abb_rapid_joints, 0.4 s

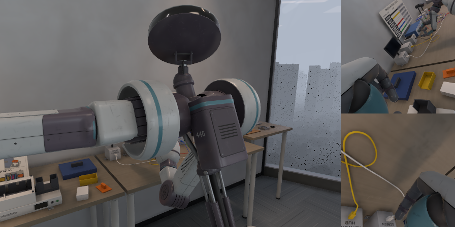R joints 41 -21 19 114 16 -94 172, 770 -153 944, 97 19 -15, -22 50 -84, 9, tips 21 37 154, 23 79 154, 9 54 93. L joints 91 93 -70 107 -57 52 129, 595 493 1086, 14 -10 -98, -60 78 -17, 9, tips 24 -38 133, 26 -80 135, 9 -54 93. Torso joints 482. Base. Camera -512 489 1425, 81 -56 -18, -57 -82 0
T_ROB_R: MoveAbsJ [41.4,-20.6,19.0,114.5,15.5,-93.7,172.2], vmax, fine, tool0;
T_ROB_R: g_MoveTo 9.3;
T_ROB_R: Set_thumb [21.3,37.1,153.5];
T_ROB_R: Set_index [23.5,79.3,154.5];
T_ROB_R: Set_middle [8.5,54.3,93.0];
T_ROB_L: MoveAbsJ [91.2,92.8,-69.6,106.7,-57.3,52.2,129.4], vmax, fine, tool0;
T_ROB_L: g_MoveTo 9.0;
T_ROB_L: Set_thumb [24.3,-37.6,133.3];
T_ROB_L: Set_index [26.2,-79.6,135.2];
T_ROB_L: Set_middle [8.8,-54.4,92.8];
Set_torso [482.0];
Set_base [0.0,0.0,0.0];

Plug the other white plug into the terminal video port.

T_ROB_R: MoveAbsJ [41.4,-20.5,19.1,114.5,15.6,-93.7,172.2], vmax, fine, tool0;
T_ROB_R: g_MoveTo 9.0;
T_ROB_R: Set_thumb [21.2,37.4,153.5];
T_ROB_R: Set_index [23.3,79.6,154.7];
T_ROB_R: Set_middle [8.5,54.3,92.8];
T_ROB_L: MoveAbsJ [91.2,92.8,-69.5,106.8,-57.4,52.2,129.6], vmax, fine, tool0;
T_ROB_L: Set_thumb [24.4,-37.0,133.5];
T_ROB_L: Set_index [25.7,-80.0,135.0];
T_ROB_L: Set_middle [8.8,-54.4,92.9];
Set_base [-0.8,-50.9,0.0];
